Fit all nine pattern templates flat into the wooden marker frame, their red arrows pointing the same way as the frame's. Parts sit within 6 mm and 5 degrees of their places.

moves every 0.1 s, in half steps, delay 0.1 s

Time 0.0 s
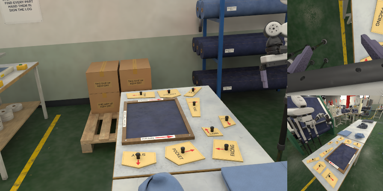C520 R635589513508594468401503485110e718540510

hold
B504502498
B514506494
B528511488
B542516483
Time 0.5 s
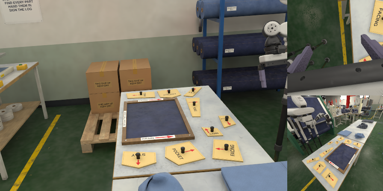C520 R632589513507594468401503486110e716540509

B553520478
B559523476
B560524475
B557522476
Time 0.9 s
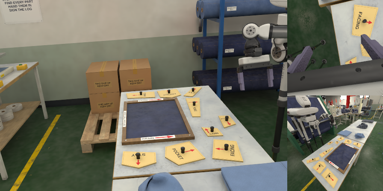C520 R606589508506594468400503492110e693540500

B550519479
B539515484
B525511489
B511505495
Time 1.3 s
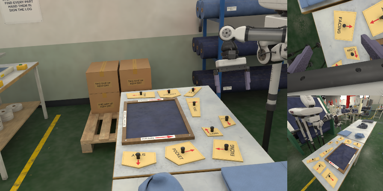C520 R584589506504594467400504497110e668540493

hold
hold
hold
hold
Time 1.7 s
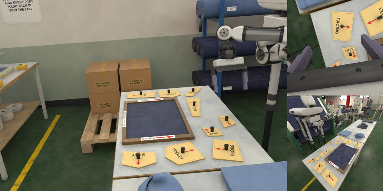C520 R583589506504594467400503498110e665540492

hold
hold
hold
R500508500e500508500
R500522500e500522500
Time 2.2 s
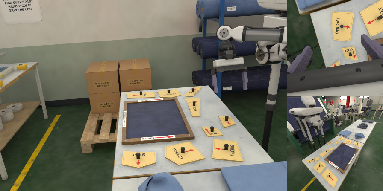C520 R582589506504594467400503498110e665540492

R500538500e500538500
R500550500e500548500
R500560500e499554497
R500552500e499548497
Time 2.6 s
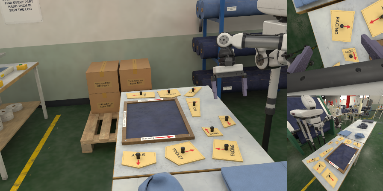C520 R582598506504594467400503498110e665546492

R500542500e500540500
R500540500e500540500
R500540500e500540500
R500538500e500540500
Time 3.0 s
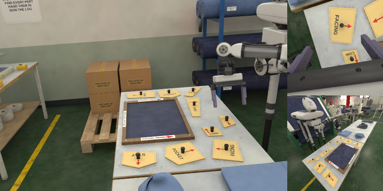C520 R582607506504594467400503498110e665555491

R500538500e499538502
R500540500e500542500
R498540499e500540500
R500530500e501536503
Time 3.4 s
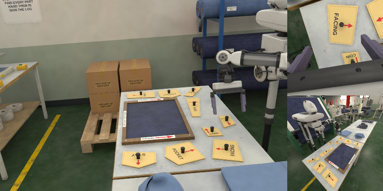C520 R582615506504594467400503498110e665563491

R500516500e501522503
hold
hold
hold
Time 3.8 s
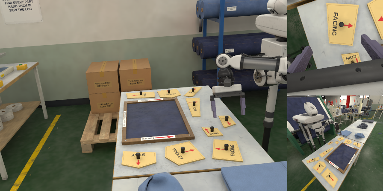C520 R582618506504594467400503498110e665568492

hold
hold
R498500499
R482498497499500506500
R450494494497502516500
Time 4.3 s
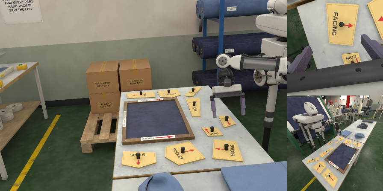C520 R582618506504594467400503498110e665568492

R410488492494506530500e467504495
R369478490491510542500e453504493
R334462492490512554500e438506493
R303444499490516565500e423514493
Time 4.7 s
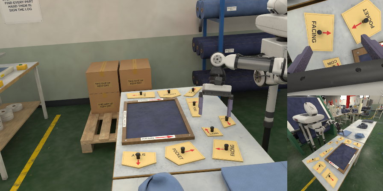C520 R562614504481591464402481503110e659569491

R282422512486522574500e415516496
R272398529486528579500e406518501
R274378552484534583500e401518508
R283362575484540583500e396520514
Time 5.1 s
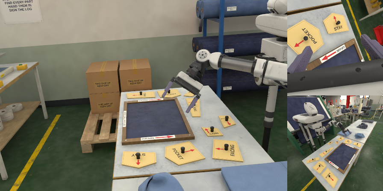C520 R519598508435568465424438520110e641572490

R305356602482546579500e396522521
R331356621481548575500e397520528
R361368637480550568500e401520534
R392386647478550558500e408522537
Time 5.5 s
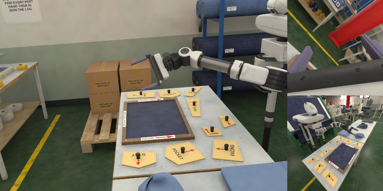C520 R482570529404522485474414544110e620575494

R419406648476548551500e416524538
R442428641478544543500e428524537
R462450625481538533500e439516535
R475466605484530523500
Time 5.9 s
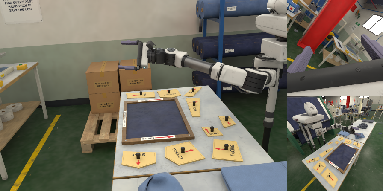C520 R467553558402490516517420558110e603578502

R486480579487522516500
R493490547491514511500
hold
hold
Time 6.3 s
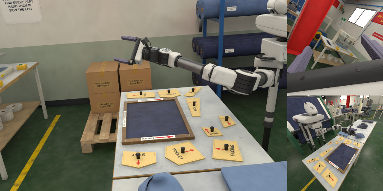C520 R465549572406482530533427560110e596580507

R500498500
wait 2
R501500503
R499498513497504501500
R495494537493510506500e486494513
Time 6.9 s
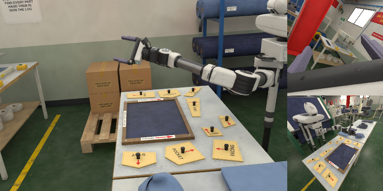C520 R465549572406481530534428560110e595581507

R493492567488518512500e473498523
R494494600482528516500
R494504626475536518500
R500516652466542518500
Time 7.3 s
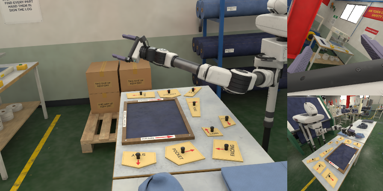C520 R464548584412478542546435561110e591581511

R509538673460546518500
R519562684454550517500e437516577
R527590687447550512500e438524584
R532618681439550506500e438522595
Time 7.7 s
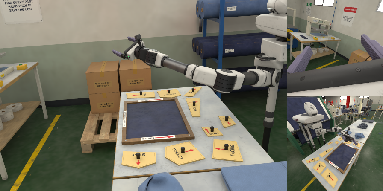C520 R466554617433483572571458556110e579584524

R537640668433548504500e444516602
R540658645430544501500e452518601
R540666621430538496500e461518603
R539662593431532493500e469514598
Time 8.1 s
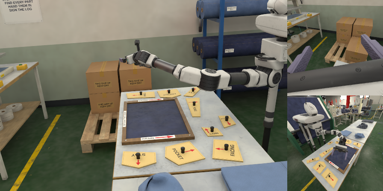C520 R473581651461518590589484542110e568588544

R537652566433526493500e477510590
R532632542438520493500e485510581
R527612524447514493500e486512574
R519586512455508494500e495510559
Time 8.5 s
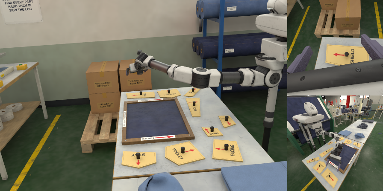C520 R480611666479558579596497528110e562591562

R513560505467504497500e498506540
R508534501479502498500
R504514500
hold
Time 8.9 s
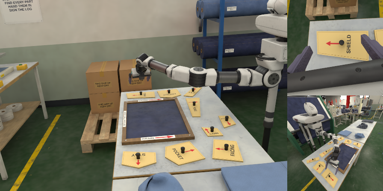C520 R484625667484576563597500525110e561593572

hold
hold
R499510513500500500460
R500528526500502500460
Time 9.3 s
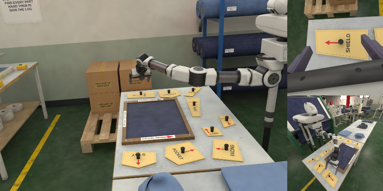C520 R484625667484577562597500525110e561593572

R502562536500502500460
R502586531500500500460
R500590520500500500460
R500574511500500500467
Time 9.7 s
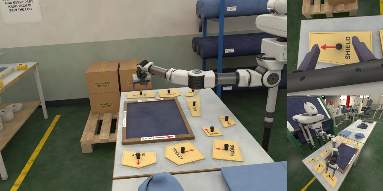C520 R484638674485577562597500524070e561598576

R500552504
R501534503499500502460
R500520500500500500460
R500510500500500500500
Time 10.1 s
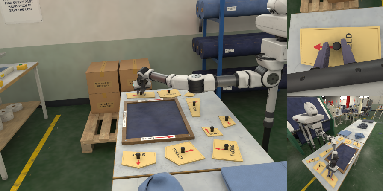C520 R484648675484577562597501524019e561604578

hold
hold
R499488497
R501466494498496499500
R501440483500488500500
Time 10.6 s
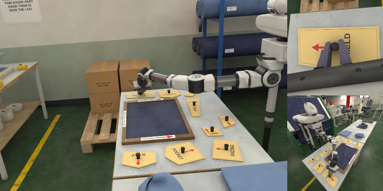C520 R484648675484577562597500524017e561604578

R501430466500478500500
R500444450500468500500
R501464442500462500500
R502486438500460500500
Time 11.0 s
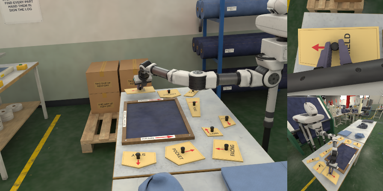C520 R484636669476577559593501537017e561596568

R503494436500460500500
R503500436501458498500
R503500436501458498500
R503500436500458500500
